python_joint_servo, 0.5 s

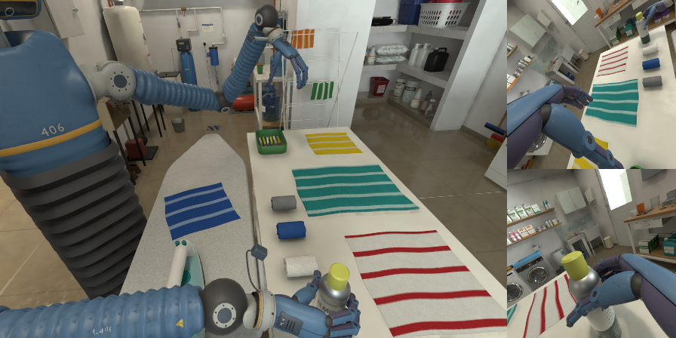R joints 71 15 -83 68 32 -14 118, 945 198 1021, 14 92 -38, 99 -14 3, 63, tips 16 -5 144, 23 72 143, 6 75 143, -10 76 138. L joints 5 64 42 114 73 -105 6, 463 704 1261, 0 0 -100, -100 0 0, 116, tips 15 27 139, 23 -111 142, 6 -111 142, -11 -112 137. Torso joints 466. Camera 1014 -113 1514, -55 62 -55, 76 65 -3
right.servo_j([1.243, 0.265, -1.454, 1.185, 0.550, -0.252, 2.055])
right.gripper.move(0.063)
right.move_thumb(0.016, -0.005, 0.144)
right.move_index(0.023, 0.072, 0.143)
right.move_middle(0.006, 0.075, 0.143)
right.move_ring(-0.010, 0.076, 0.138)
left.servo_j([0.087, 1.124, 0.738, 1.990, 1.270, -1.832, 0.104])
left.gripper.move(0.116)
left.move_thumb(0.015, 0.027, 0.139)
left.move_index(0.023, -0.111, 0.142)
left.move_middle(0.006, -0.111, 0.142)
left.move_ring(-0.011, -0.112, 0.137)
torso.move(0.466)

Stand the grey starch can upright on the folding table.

right.servo_j([1.232, 0.265, -1.440, 1.187, 0.531, -0.252, 2.052])
right.gripper.move(0.068)
right.move_thumb(0.016, -0.007, 0.144)
right.move_index(0.023, 0.078, 0.143)
right.move_middle(0.006, 0.081, 0.143)
right.move_ring(-0.010, 0.083, 0.138)
